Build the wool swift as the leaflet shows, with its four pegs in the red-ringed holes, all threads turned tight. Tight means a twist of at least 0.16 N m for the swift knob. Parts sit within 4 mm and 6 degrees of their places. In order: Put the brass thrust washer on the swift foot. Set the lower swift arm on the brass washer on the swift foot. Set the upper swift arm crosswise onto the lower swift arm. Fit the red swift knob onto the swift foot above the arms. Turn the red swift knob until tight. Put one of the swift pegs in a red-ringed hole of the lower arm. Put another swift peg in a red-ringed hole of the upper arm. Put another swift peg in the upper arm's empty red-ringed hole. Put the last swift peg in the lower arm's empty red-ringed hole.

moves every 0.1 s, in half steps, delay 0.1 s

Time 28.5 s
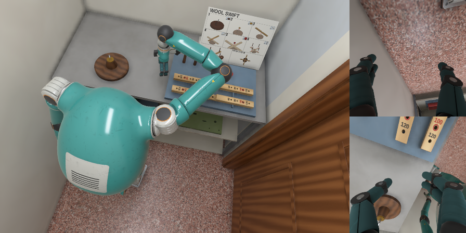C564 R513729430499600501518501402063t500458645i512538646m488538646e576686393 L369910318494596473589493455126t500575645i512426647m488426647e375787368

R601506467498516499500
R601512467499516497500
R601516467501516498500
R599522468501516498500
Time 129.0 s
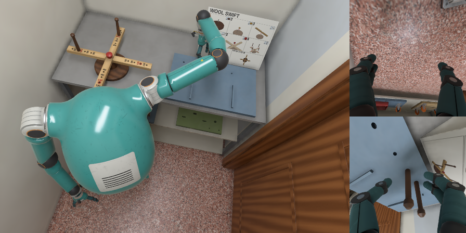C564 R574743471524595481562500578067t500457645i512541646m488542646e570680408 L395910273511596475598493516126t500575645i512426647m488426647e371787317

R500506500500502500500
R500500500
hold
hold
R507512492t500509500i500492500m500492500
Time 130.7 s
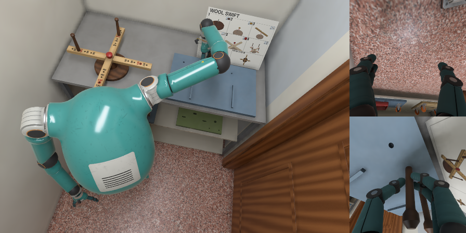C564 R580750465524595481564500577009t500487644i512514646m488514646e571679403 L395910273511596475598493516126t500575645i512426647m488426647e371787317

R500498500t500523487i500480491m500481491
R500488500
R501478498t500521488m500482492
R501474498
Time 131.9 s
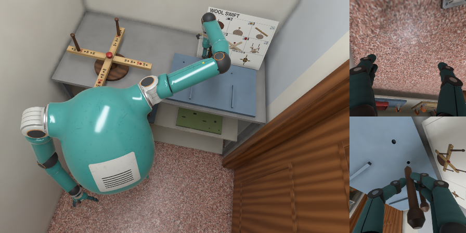C564 R580741465523595480564500577006t500490643i512513646m488512645e571679402 L395910273511596475598493516126t500575645i512426647m488426647e371787317

R462474476500512500500
R444462463503516499500
R433456456502520501500
R427450452500522500500t500518491i500482492m500484493e505498476
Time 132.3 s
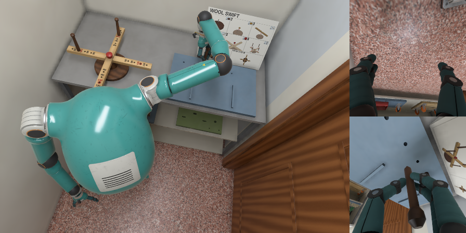C564 R571735459522595480571499571006t500490643i512513646m488512646e571677399 L395910273511596475598493516126t500575645i512426647m488426647e371787317

R423450450500524500500e502492479
R420454451500526500500t500516492i500483492m500485493e493474480
R418458451500524500500i500484492e489472485
R414462451499524502500i500484493m500485494e490474487
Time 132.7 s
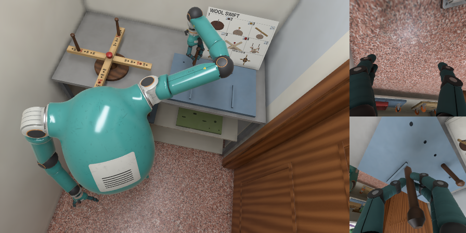C564 R554724449519596477582497557006t500490643i512513646m488512646e571674393 L395910273511596475598493516126t500575645i512426647m488426647e371787317

R411468452499524502500t500516493e490476494
R409478453500526500500e492486503
R407486452500526500500e497498514
R404492455501524503500
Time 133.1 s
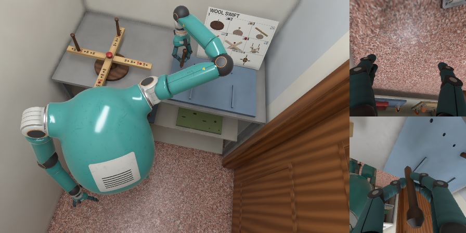C564 R534718438515596476591496541006t500489644i512513646m488512646e569669392 L395910273511596475598493516126t500575645i512426647m488426647e371787317

R403496457501524503500t500514493i500486493m500487494
R402500459500524500500t500513494i500487494m500488495
R401502463500524500500m500489495
R399502467499524502500t500512494
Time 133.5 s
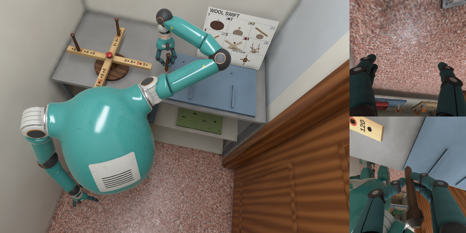C564 R513717429511596475597495525006t500489644i512513646m488512646e568671400 L395910273511596475598493516126t500575645i512426647m488426647e371787317

R399500467499524502500e462586646
R398500468500524500500i500488495e432586656
R397500472500524500500
R396502474500526500500t500513494i500487494m500488495
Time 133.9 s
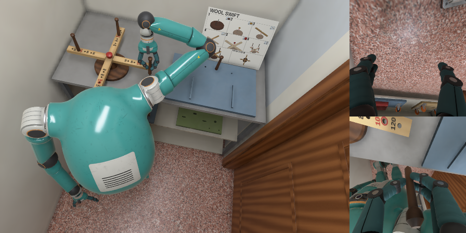C564 R491718422507597475600495508006t500489644i512513646m488512646e559687430 L395909273511596475598493516126t500575645i512426647m488426647e371787317

R398504475500526500500
R397504477500524500500
R396506480500524500500
R397510483502524501500
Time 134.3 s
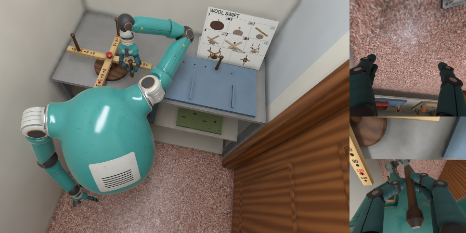C564 R468718417503597474599494490006t500489644i512513646m488512646e535691451 L395910273511596475598493516126t500575645i512426647m488426647e370787317

R398512486502524501500
R397514487500524500500
R399514490500524500500e406490514
R407514491502522501500e418488506
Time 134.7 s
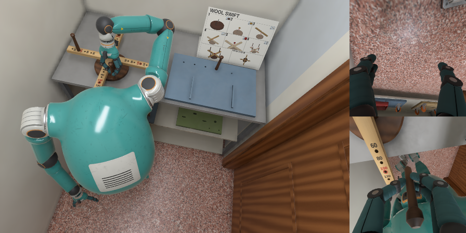C564 R445721413500597475596492472006t500489644i512513646m488512646e511690459 L395910273511596475598493516126t500575645i512426647m488426647e370787317

R419512492502520501500
R439510495499516502500
R458506498499510502500
R479506498
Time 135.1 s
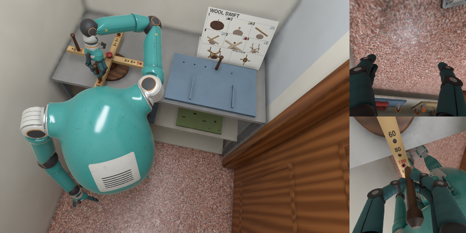C564 R429724412498597475591492460006t500489644i512513646m488512646e495689459 L395910273511596475598493516126t500575645i512426647m488426647e371786317

R494508500
R502508501
R502504501
hold
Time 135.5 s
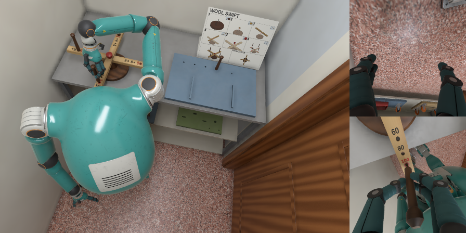C564 R427725412497597476591493459006t500489644i512513646m488512646e493689459 L395910273511596475598493516126t500575645i512426647m488426647e371786317

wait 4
R500504504501502503500
R502508507500502504500
R502508505
R502510501
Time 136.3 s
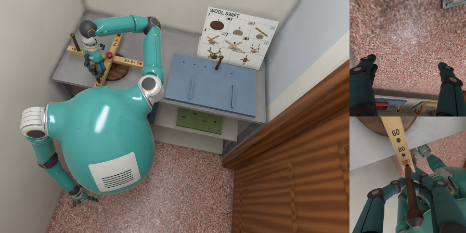C564 R427726412495597476591494458006t500489644i512513646m488512646e494690460 L395910273511596475598493516126t500575645i512426647m488426647e371786317

R500512500
R500514500
R500516500
R500518500
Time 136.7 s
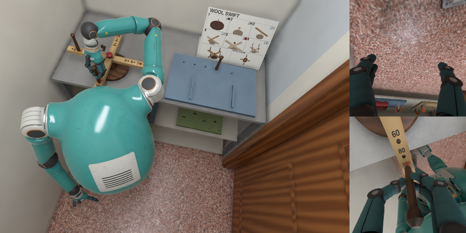C564 R428729413495597476591495458006t500489644i512513646m488512646e495692460 L395910273511596475598493516126t500575645i512426647m488426647e371786317

R500514500
hold
hold
hold
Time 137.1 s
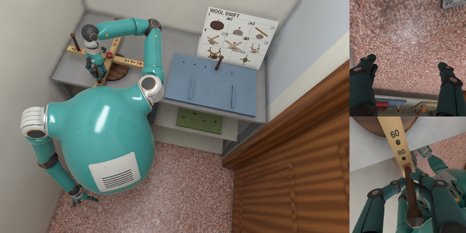C564 R428732413495597476591494458006t500489644i512513646m488512646e495693460 L395910273511596475598493516126t500575645i512426647m488426647e371786317

Rt500507497i500493497m500494498
Rt500501500i500499500m500499500
Rt500498500i500502500m500501500
Rt500497500i500503500m500503500
Rt500497500i500504500m500504500
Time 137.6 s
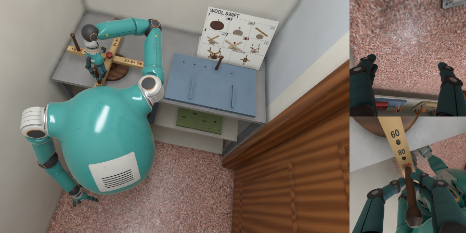C564 R428732413495597476591495458009t500487645i512514646m488513646e495693460 L395910273511596475598493516126t500575645i512426647m488426647e371786317

Rt500491500i500508500m500508500
R502498505t500483501i500516500m500516500
R504494510t500476501i500522500m500522500
R508490518t500480500i500519500m500520500
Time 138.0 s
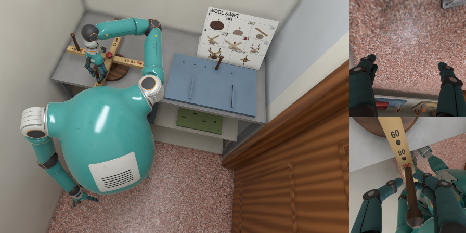C564 R428731413495597476591495458027t500478645i512522646m488522646e495693460 L395910273511596475598493516126t500575645i512426647m488426647e371786317

R513486527t500487500
R525478540500498500500i500506500
R538472550500496500500
R561474548500494500500
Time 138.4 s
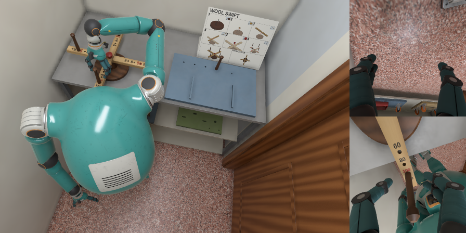C564 R431728419495597476591495459066t500458645i512541646m488541646e501693460 L395910273511596475598493516126t500575645i512426647m488426647e371786317

R581480541499490502500
R594484533499488502500
R600484529498486499500
R600486529498486499500
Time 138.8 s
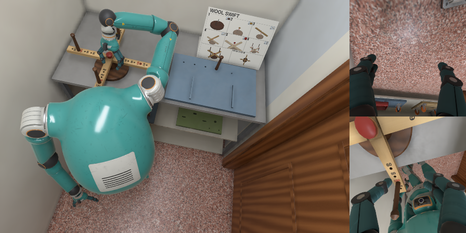C564 R448723428495597475594496465067t500457645i512542646m488542646e519693457 L395910273511596475598493516126t500575645i512426647m488426647e371786317

R599488528500488500500e601490452
R599490528500488500500
R599492528500488500500
R600494529498488499500
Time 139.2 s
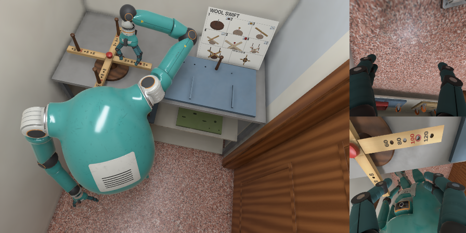C564 R470720435497597474597497474067t500457645i512542646m488542646e541691447 L395910273511596475598493516126t500575645i512426647m488426647e371787317

R600496529498486499500
R600498529500486500500
R600498531500488500500
R600500531500488500500
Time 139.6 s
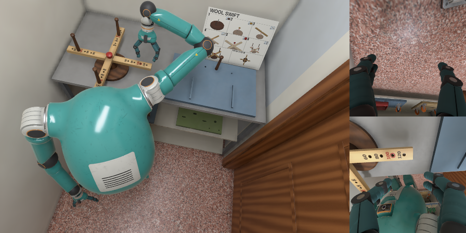C564 R492719441498596473599497484067t500457645i512542646m488542646e559687430 L395910273511596475598493516126t500575645i512426647m488426647e371787317

R599500528500486500500
R600500529500486500500
R600500531500486500500e516472444
R600502531500486500500
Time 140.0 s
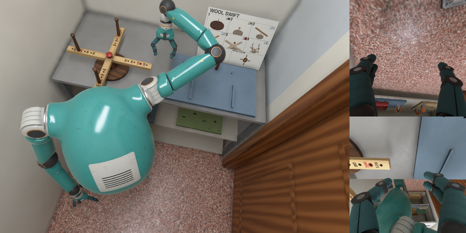C564 R515719447500596472600498493067t500457645i512542646m488542646e567677412 L395910273511596475598493516126t500575645i512426647m488426647e371787317

R600502531500486500500
R602500530500486500500
R600500529500486500500
R600500531498486499500
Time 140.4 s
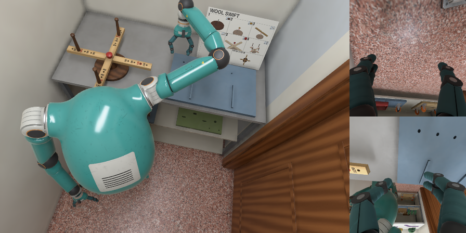C564 R537719454502596472600499503067t500457645i512542646m488542646e569674404 L395910273511596475598493516126t500575645i512426647m488426647e371786317

R600502531498488499500e496494500
R600502531500488500500e490486504
R602500532501486498500e487486512
R602502532501486498500e487492523
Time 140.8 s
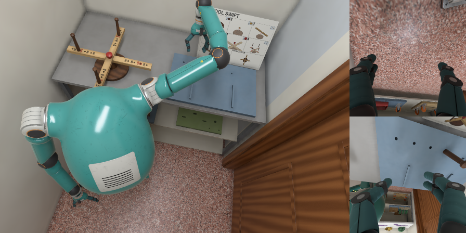C564 R559719460504596471599500512067t500457645i512542646m488542646e568672403 L395910273511596475598493516126t500575645i512426647m488426647e371787317

R599506533500486500500e489504532
R598516535500486500500e495526541
R593530532500486500500
R576556526498486499500
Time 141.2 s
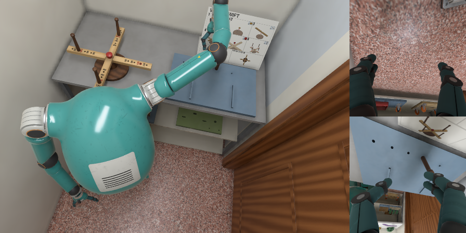C564 R582720466506595471598500521067t500457645i512542646m488542646e565673410 L395910273511596475598493516126t500575645i512426647m488426647e371787317

R555578518498486499500
R528586511500488500500
R505582504500490500500
R498564499501492498500
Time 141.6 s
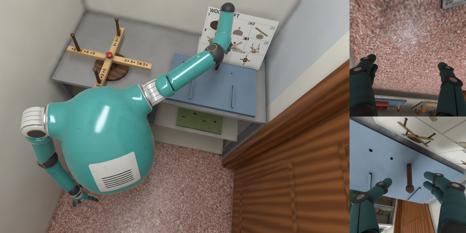C564 R594735470508595470595501530067t500457645i512542646m488542646e566682416 L395910273511596475598493516126t500575645i512426647m488426647e371787317

R498544499501494498500
R500520500
hold
hold
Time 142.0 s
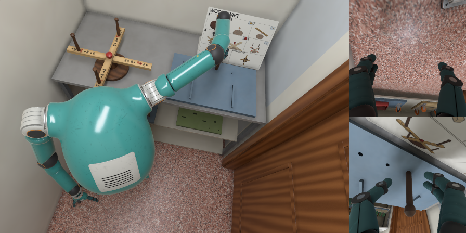C564 R594745470511595471594500535067t500457645i512542646m488542646e566682416 L395910273511596475598493516126t500575645i512426647m488426647e371787317

hold
hold
R503512488501500503500t500509500i500492500m500492500
R505520476t500512500i500488500m500488500
R507518472t500512500i500488500m500488500
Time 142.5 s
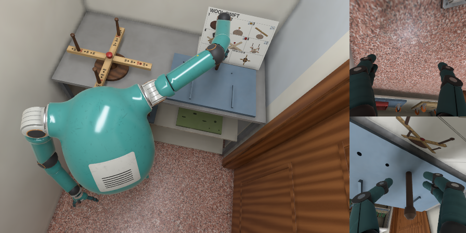C564 R595747469510595471594501535059t500462646i512538646m488538646e566681415 L395910273511596475598493516126t500575645i512426647m488426647e371787317

R508514475t500512500i500488500m500488500
R509510478t500512500i500488500m500488500
R507508481t500512500i500488500m500488500
R503504488t500512500i500488500m500488500
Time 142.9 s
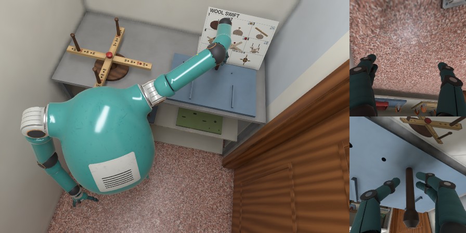C564 R597750463510595471594500535029t500477646i512523647m488523647e566676412 L395910273511596475598493516126t500575645i512426647m488426647e371787317

Rt500504499i500497499m500497499
R500500500t500513495i500490497m500490497
Rt500501500i500498500m500498500
Rt500511496i500492498m500492498
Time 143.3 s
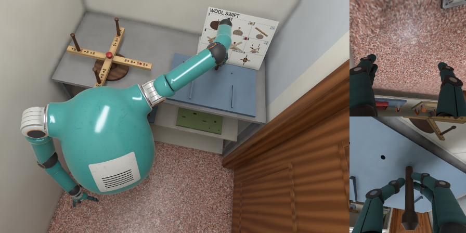C564 R597750462510595471594501535009t500488644i512514645m488514645e566675411 L395910273511596475598493516126t500575645i512426647m488426647e371787317

Rt500520490i500484493m500484493
Rt500527484i500479490m500479490
R500498500t500524486
R500490500t500523487m500480491
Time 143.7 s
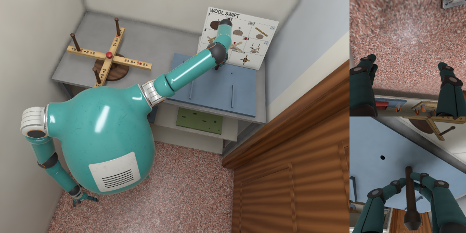C564 R597750463510595472594500535006t500490643i512514646m488513645e566675411 L395910273511596475598493516126t500575645i512426647m488426647e371787317

R498478499t500522488
R498472499i500480491m500481492
R500472500t500521489
R500474500
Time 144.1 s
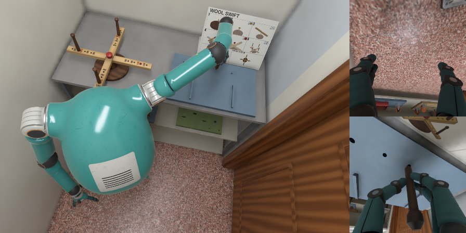C564 R597745462510595472594500535006t500490643i512513646m488513646e565674411 L395910273511596475598493516126t500575645i512426647m488426647e371787317

R500474500
R500484500t500519490i500482492m500482492
Rt500518491i500483492
Rm500483492
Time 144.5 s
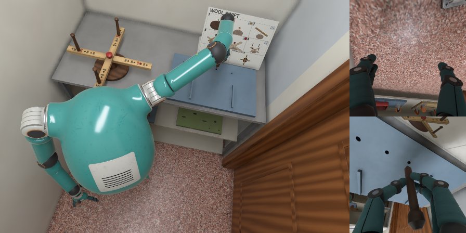C564 R597741462510595472594501535006t500490643i512513646m488513646e565673410 L395910273511596475598493516126t500575645i512426647m488426647e371787317

Rt500517491
R498498499500502500500
R490490492500510500500
R481482484501518498500
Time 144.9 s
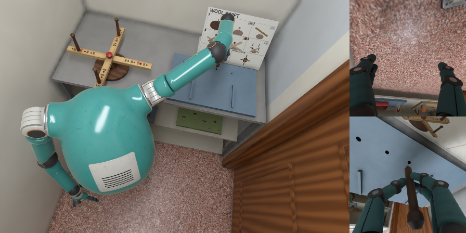C564 R596741462510595471594501534006t500490643i512513646m488513646e565672410 L395910273511596475598493516126t500575645i512426647m488426647e371787317

R472472474501526498500
R463466468501532498500
R459462467500536500500e490462466
R458462466500538500500e489464463
